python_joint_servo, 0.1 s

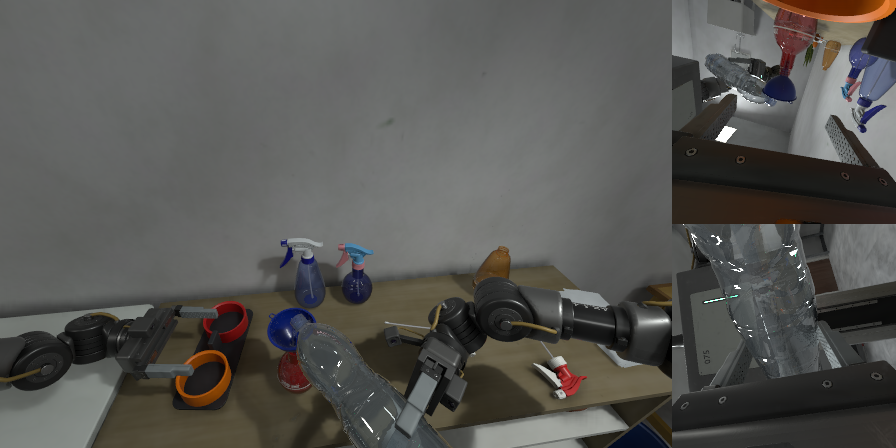R joints 74 33 -96 108 -36 67 -51, 289 -58 205, -85 53 0, 3 4 -100, 77. L joints 67 70 -112 96 21 61 -114, 438 301 139, 8 -100 0, 100 8 0, 110. Torso joints 673. Camera 130 9 630, 83 8 -56, 10 -100 0
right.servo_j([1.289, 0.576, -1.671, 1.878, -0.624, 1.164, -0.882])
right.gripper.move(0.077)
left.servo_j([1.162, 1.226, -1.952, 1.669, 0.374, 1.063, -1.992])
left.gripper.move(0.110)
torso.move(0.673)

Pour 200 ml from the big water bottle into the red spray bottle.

right.servo_j([1.286, 0.578, -1.661, 1.882, -0.620, 1.166, -0.865])
right.gripper.move(0.071)
left.servo_j([1.162, 1.227, -1.952, 1.670, 0.374, 1.063, -1.993])
